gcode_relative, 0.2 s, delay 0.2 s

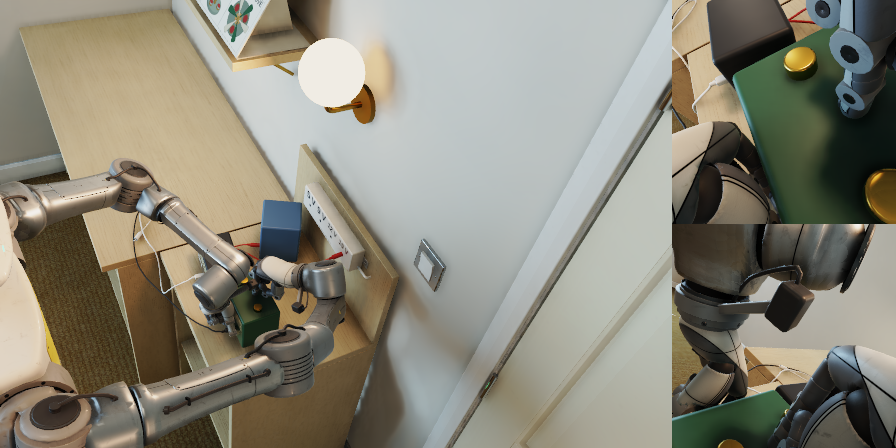R 603 106 881, -23 27 -94, -38 86 34, 0, tips 22 48 87, 19 51 134, 6 47 80, -11 43 71. L 521 88 789, 14 -41 -90, -3 -91 40, 0, tips 18 -41 122, 19 -61 123, 7 -49 68, -11 -47 60. Base. Camera 124 -706 2153, 45 52 -73, 83 -54 13

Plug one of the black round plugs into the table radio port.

T2 G91 G1 X-1.8 Y-0.3 Z0.2
T2 M100 (thumb) 0.0 1.4 1.0
T2 M100 (index) -0.2 -1.3 1.4
M100 (base) 0.4 0.0 0.0
